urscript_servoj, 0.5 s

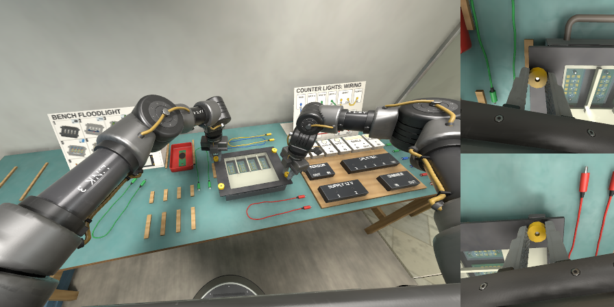R joints 88 34 -107 92 -72 -2 40, 537 -272 942, 0 0 -100, -95 -31 0, 23. L joints 90 -14 -136 40 -57 34 -31, 642 37 942, -1 0 -100, -7 -100 0, 23. Torso joints 838. Base. Camera 128 -4 1533, 67 -3 -74, -5 -100 0
servoj([1.5349, 0.5881, -1.8735, 1.6031, -1.2494, -0.0373, 0.6963]) # right
rq_move(201) # right
servoj([1.5747, -0.2394, -2.3685, 0.6911, -0.9975, 0.5935, -0.5360]) # left
rq_move(201) # left
set_torso([0.838])
set_base([0.000, 0.000, 0.0000])

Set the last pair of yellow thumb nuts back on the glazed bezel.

servoj([1.5308, 0.5904, -1.8701, 1.6045, -1.2486, -0.0435, 1.8130]) # right
rq_move(212) # right
servoj([1.5690, -0.2410, -2.3604, 0.6809, -1.0055, 0.5771, -1.6480]) # left
rq_move(212) # left
set_base([0.000, 0.000, -0.0005])
